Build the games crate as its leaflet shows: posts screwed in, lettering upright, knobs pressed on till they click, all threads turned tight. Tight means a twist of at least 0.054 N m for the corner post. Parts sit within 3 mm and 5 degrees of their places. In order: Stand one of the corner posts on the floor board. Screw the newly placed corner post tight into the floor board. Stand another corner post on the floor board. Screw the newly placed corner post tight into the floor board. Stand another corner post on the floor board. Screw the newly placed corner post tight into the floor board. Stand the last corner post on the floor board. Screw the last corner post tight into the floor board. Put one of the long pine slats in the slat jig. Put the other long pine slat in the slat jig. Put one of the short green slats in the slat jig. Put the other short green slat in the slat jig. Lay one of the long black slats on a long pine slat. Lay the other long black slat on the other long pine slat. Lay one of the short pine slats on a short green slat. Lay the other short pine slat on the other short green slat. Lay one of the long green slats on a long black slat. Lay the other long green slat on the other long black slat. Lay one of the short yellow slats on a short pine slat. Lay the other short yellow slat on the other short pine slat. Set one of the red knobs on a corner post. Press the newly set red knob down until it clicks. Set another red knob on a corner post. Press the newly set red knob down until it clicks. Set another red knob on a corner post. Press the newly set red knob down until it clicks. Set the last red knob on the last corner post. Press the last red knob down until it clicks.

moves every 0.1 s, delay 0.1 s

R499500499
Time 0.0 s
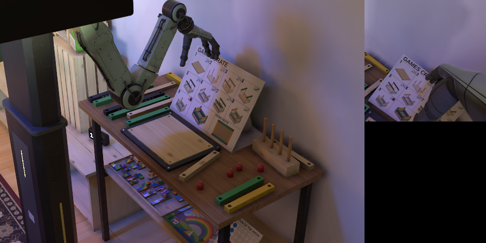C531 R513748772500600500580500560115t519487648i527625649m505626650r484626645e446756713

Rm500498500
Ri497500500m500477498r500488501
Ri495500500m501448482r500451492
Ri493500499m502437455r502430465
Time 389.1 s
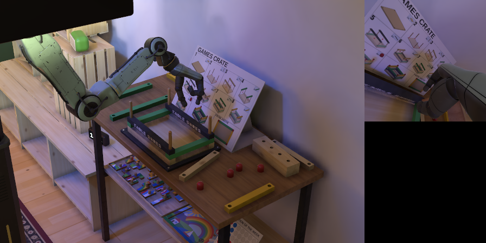C531 R508776737508596475596499527018t520530649i520582650m508552590r487548580e413754689

R508489462504517501500
R508494461504517501500
R508501461504517501500
R507507462504517500500
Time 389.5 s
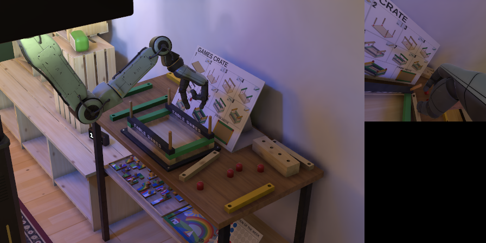C531 R511772720500598481600500501018t520530649i520582650m508552590r487548580e416754685

R507513463503517500500
R507518465503517499500
R506524469504517499500
R505530473504517498500
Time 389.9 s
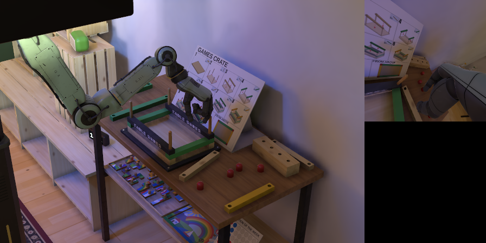C531 R514778704497599488597500475018t520530649i520582650m508552590r487548580e415755679

R504534476504517498500
R503537480504516498500
R502539485503516497500
R502539489503516497500
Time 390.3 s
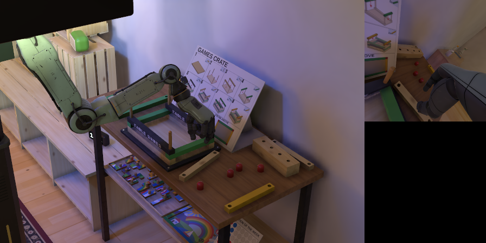C531 R515793695497600496587501451018t520530649i520582650m508552590r487548580e412757675

R501535492503513498500
R500526495502509498500
R500516497501505498500
R500507499500502499500
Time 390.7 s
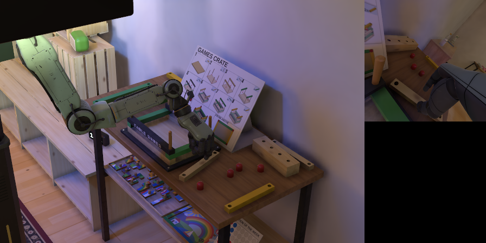C531 R516806692499600500577500437018t520530649i520582650m508552590r487548580e411758674

hold
hold
hold
R500508501
R500515501
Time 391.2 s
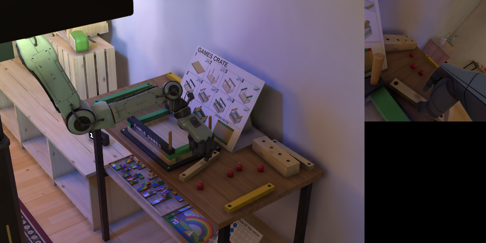C531 R516807692500600500577500436018t520530649i520582650m508552590r487548580e411758674

R500518501
R500517500
R500514499
R500511499
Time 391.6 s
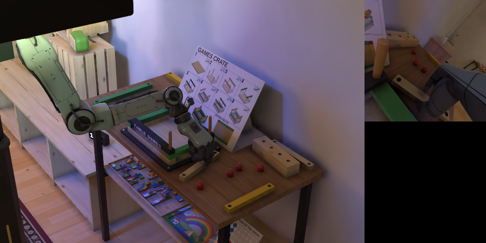C531 R516814692500600500577500436018t520530649i520582650m508552590r487548580e411758674

R500507500
hold
hold
Rt500502500i500497500
Rt500505500i501494500
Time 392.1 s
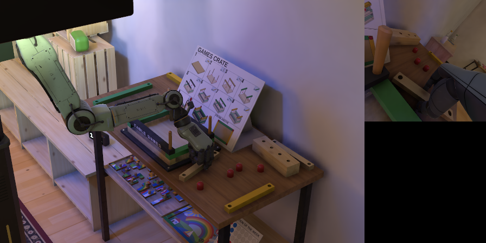C531 R516817692500600500577500436018t520530649i520582650m508552590r487548580e411758674

Rt500505500i501494500
Rt500505500i501493500
Rt499500500i500498500
Rt500508498i501490497m500500499r500500499
